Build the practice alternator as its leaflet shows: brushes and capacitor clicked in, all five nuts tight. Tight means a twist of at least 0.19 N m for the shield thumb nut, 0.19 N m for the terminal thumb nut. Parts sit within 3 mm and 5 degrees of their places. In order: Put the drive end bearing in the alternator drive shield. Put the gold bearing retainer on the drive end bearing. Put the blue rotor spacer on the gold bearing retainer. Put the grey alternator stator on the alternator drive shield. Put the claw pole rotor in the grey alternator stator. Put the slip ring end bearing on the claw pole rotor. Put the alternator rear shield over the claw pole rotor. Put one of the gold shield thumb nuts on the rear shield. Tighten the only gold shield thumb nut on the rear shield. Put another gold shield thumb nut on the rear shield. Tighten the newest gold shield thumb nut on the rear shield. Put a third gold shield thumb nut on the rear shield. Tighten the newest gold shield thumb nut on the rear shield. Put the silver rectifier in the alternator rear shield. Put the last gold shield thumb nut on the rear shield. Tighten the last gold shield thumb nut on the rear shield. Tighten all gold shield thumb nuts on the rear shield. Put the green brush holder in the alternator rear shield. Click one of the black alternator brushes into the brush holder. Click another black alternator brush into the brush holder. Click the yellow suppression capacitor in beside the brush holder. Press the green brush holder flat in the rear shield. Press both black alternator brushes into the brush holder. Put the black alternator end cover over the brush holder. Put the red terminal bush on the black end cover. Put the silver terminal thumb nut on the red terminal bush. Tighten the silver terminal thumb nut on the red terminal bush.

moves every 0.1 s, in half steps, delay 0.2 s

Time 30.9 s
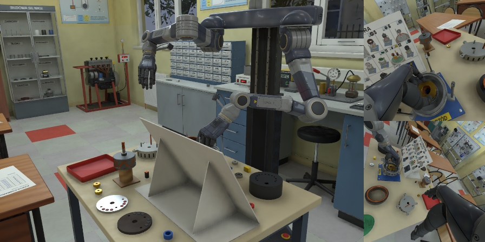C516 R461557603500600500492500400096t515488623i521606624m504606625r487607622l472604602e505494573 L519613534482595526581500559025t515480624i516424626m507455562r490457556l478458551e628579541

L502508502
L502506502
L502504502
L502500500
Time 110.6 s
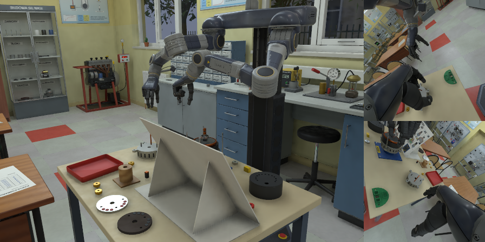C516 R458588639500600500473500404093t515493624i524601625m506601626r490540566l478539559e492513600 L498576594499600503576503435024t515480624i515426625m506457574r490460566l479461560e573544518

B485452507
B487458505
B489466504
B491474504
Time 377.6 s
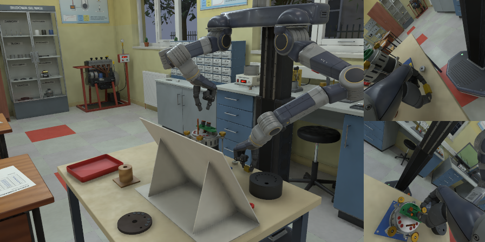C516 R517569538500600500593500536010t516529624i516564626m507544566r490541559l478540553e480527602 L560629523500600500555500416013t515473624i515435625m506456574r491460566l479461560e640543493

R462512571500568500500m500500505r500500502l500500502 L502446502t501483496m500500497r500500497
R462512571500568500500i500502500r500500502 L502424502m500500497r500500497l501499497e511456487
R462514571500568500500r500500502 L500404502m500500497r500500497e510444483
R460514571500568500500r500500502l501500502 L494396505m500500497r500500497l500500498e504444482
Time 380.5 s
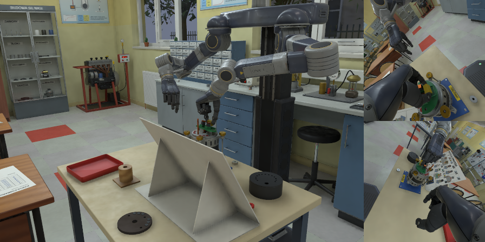C516 R488583586500600500527500404030t515516624i515577626m507544574r490540566l479540559e498549682 L525585538500600500559500419011t515472624i515437625m507455562r490458556l478458551e604522478

R509498491498500502500 L513454489500498500500
R522494474495496506500 L524458474500494500500e538478499
R540492453493492511500 L542472453500490500500e568484504
R556488433491490515500 L556490435500488500500e589496512
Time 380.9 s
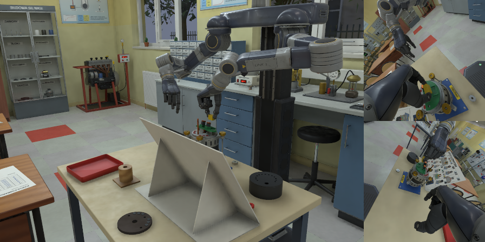C516 R490583583499600499528499404043t515507624i515587626m507544574r490540566l479540559e497550681 L527577535500600499561500421011t515472624i515437625m507455562r490458556l478458551e610518477

R565486421490488517500 L565502423502486500500e603500521
R567484418488488517500 L567506422502484498500
R568486416488488519500 L567506422500484498500
R567486418488488519500 L565504425500484500500
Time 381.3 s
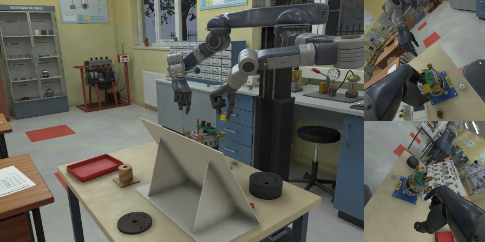C516 R502580566487599491537496407044t515507624i515587626m507544574r490540566l479540559e489552668 L540576519500600500569500428011t515472624i515437625m507455562r490458556l478458551e631517482

R567486420488488519500e469500395 L558506433500486500500e567502536
R565486419490488519500 L549510444498488498500
R559488425490488519500 L536518459498492498500
R549494440493490515500 L518528479
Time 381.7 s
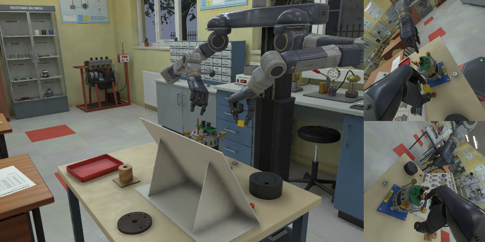C516 R516577547474595483546496411044t515507624i515587626m507544574r490540566l479540559e482552645 L553578504500600500577500436011t515472624i515437625m507455562r490458556l478458551e647519490

R534506459493494509500 L506526495
R518522479495498506500
R506526497
hold
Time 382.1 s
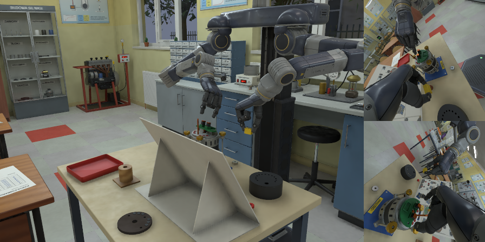C516 R523579537467592478550497414044t515507624i515587626m507544574r490540566l479540559e483553631 L555583501500600500577500437011t515472624i515437625m507455562r490458556l478458551e649522492

hold
hold
hold
R498514500500498502500
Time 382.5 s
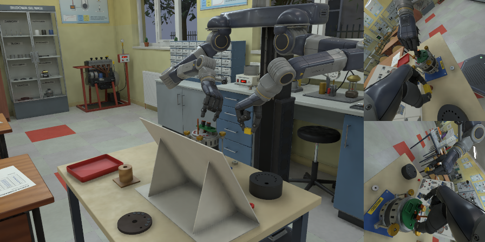C516 R524580537467592477550497414044t515507624i515587626m507544574r490540566l479540559e483554632 L555583501500600500577500437011t515472624i515437625m507455562r490458556l478458551e649522492

R496526498
R494530499498498500500
R494526499498498500500
R494522499
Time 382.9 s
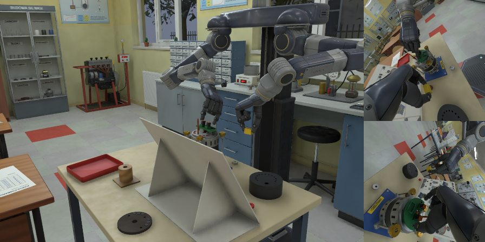C516 R523585536467591476551497414044t515507624i515587626m507544574r490540566l479540559e485556633 L555583501500600500577500437011t515472624i515437625m507455562r490458556l478458551e649522492

R498518500
hold
R500502502
Rt500505500i500498500
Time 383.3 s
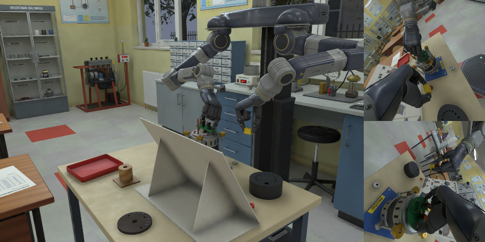C516 R522589535467591476552496415044t515507624i515587626m507544574r490540566l479540559e485557634 L555583501500600500577500437011t515472624i515437625m507455562r490458556l478458551e649522492

Rt500511500i500490500
Rt500506500
Rt501504500i501491500
Rt501498500
Rt501505500i501494499m500500499r500500499
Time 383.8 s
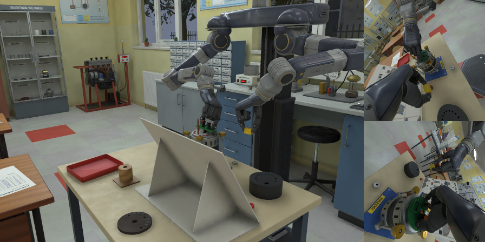C516 R522589535467591476552496415035t514512624i514580626m507544574r490540566l479540559e485557634 L555583501500600500577500437011t515472624i515437625m507455562r490458556l478458551e649522492

Rt501513499i501488498m500500497r500500497l500500498
Rt501519498i501484497
Rm500500497r500500497l501500497
R500498504t502519497i502482497m500500497r500500497
R498496502502498498500m500500497r500500497l501501498e492488497
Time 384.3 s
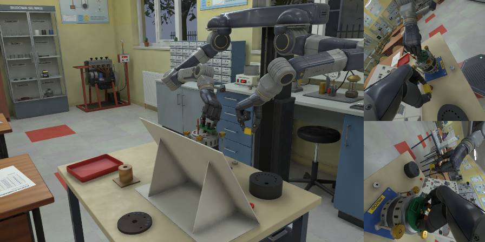C516 R522589535467591476552497414033t514513624i515577625m507544571r490540564l479540557e485557634 L555583501500600500577500437011t515472624i515437625m507455562r490458556l478458551e649522492

R498494502505496494500m500500497r500500497l500500498e488482495
R498492502507496491500
R498492500509496489500m500500497r500501497l500500498 L502500502500498500500
R498492500511494487500
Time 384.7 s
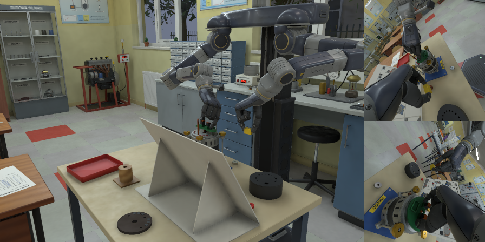C516 R522588535470593478553498415032t515514624i515578625m507544567r490540560l479540554e484555634 L555583501500600500577500437011t515472624i515437625m507455562r490458556l478458551e649522492

R496492500511494487500t501518497m500500497r500501498l500501498
R496492500511494487500
R496494500509494487500m500501498r500501498
R498494502509494487500
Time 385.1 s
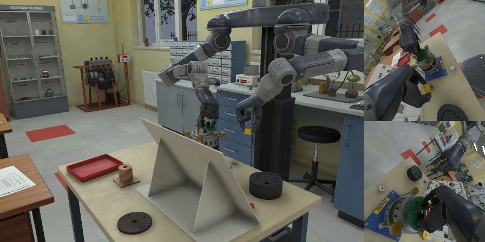C516 R521587535481597486557499418032t515514624i515578625m507544564r490541557l478541552e481550631 L555583501500600500578500437011t515472624i515437625m507455562r490458556l478458551e649522492

R498494502507496491500r499501499l500501499
R498496502505498494500
R500498502502498496500
hold
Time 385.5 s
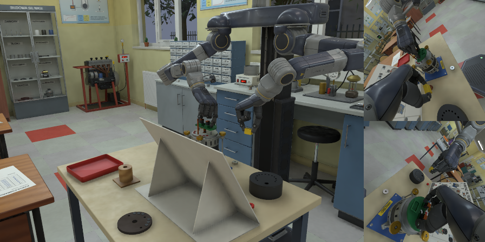C516 R521586535488599490559500420033t515514624i515578625m507545563r490542556l478541551e480549630 L555583501500600500578500437011t515472624i515437625m507455562r490458556l478458551e649522492

hold
hold
hold
R500500504
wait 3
R502500504
R502506504502498500500e496494498
R500510502502496498500
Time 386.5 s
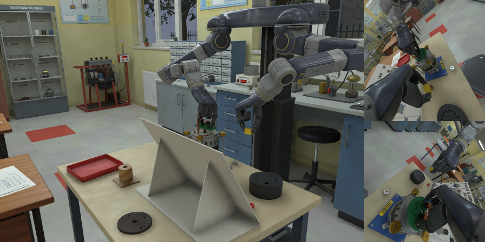C516 R521586535489599491560499420033t515514624i515578625m507545563r490542556l478542551e480549629 L555583501500600500578500437011t515472624i515437625m507455562r490458556l478458551e649522492

R500508502t500518498r500501500
R500508502
R500508504
R500510504
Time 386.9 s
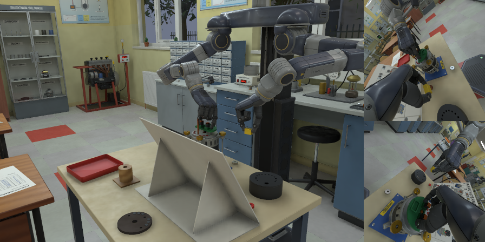C516 R521588535490599492561500421033t515514624i515577625m507545563r490543556l478542551e480549629 L555583501500600500578500437011t515472624i515437625m507455562r490458556l478458551e649522492

R502508504
R500506502
hold
R500502504 L500498504
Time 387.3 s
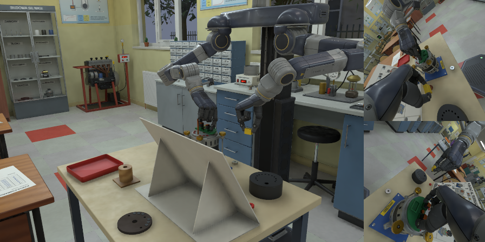C516 R521590535490599492561500421033t515514625i515578625m507545563r490543556l478542551e481550630 L555583501500600500578500437011t515472624i515437625m507455562r490458556l478458551e649522492

hold
R500500504
Rt499509499i501490499
Rt500499500i500499500
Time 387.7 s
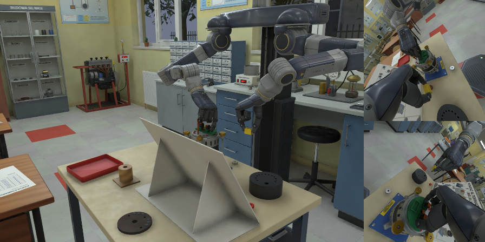C516 R521590535490599492561500421032t515514625i515578625m507545563r490543556l478542551e481550630 L555583501500600500578500437011t515472624i515437625m507455562r490458556l478458551e649522492

Rt500498500i500501500
Rt500497500i500502500
Rt500495500i500503500
Rt500492500i500506500m500499503r500499502l500499501 Lt501485495i503517494r500499500
Rt500491500m500499507r500500504l501497503
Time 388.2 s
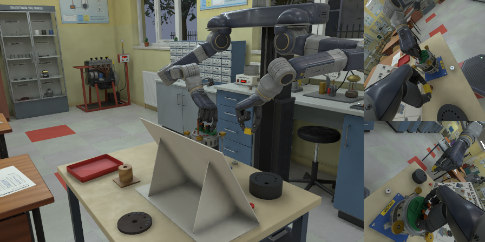C516 R521590535490599492561500421034t515514624i514581625m507545563r490543556l478542551e481550630 L555583501500600500578500437011t515472624i515437625m507455562r490458556l478458551e649522492

Rt500491500m500498507r500499503l500499504
Rt501490500i501500500m500500506r500497504l500499503
Rt501490500m500500505r500498504l500501504
R497488506t500489500r500498504
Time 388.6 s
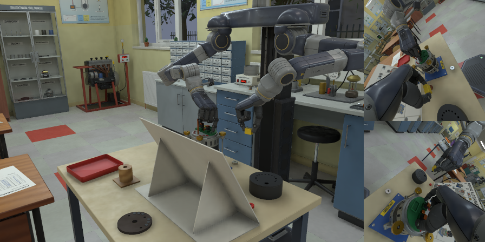C516 R521590535490599492561500421037t515513624i514586625m507543569r490542559l478540554e481550630 L555583501500600500578500437012t515473624i515437625m507455562r490457556l478458551e649522492

R495466510500502500500t500488500r500500502
R488452519500506500500t500494500r500500502l500500501 L493498513500502500500
R479452536500510498500t500503500 L479496530500506500500e479498484
R467466557500516496500t500506500r500500502 L464494549500510500500e458496472
